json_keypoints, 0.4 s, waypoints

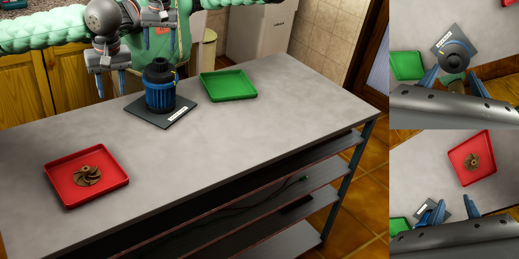R 625 -607 1083, 0 0 -100, -36 -93 0, 44. L 514 -351 1092, 0 -1 -100, -69 -72 0, 68. Camera 1406 -1061 1658, -56 55 -62, 68 73 4
{"right": {"points": [625.4, -607.0, 1203.0, 637.0, -577.5, 1082.9, 613.7, -637.3, 1083.1]}, "left": {"points": [513.4, -350.1, 1212.5, 483.5, -382.8, 1092.5, 544.4, -318.7, 1092.5]}}

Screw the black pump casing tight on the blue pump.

{"right": {"points": [626.5, -607.0, 1202.5, 637.9, -577.4, 1082.4, 614.7, -637.3, 1082.6]}, "left": {"points": [514.0, -349.9, 1221.3, 483.9, -382.4, 1101.3, 544.9, -318.3, 1101.2]}}
